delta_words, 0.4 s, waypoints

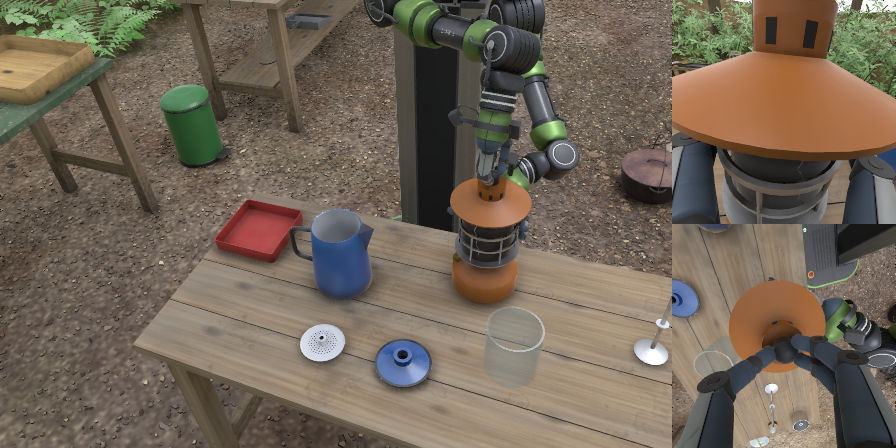R 222 696 890, 6 99 13, 48 -14 86, 17, tips 0 -17 144, 12 16 146, -12 17 146. L 223 818 895, -53 9 -85, -85 0 53, 126, tips 0 75 145, 12 -74 147, -12 -74 146. Base. Camera 1002, -7 66 74, 99 11 0

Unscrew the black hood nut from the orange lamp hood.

R right 2 tipnear 1 ccw 44 close 15t500524489i500482493m500480492 L right 0t500500500i500500500m500500500 B500500500
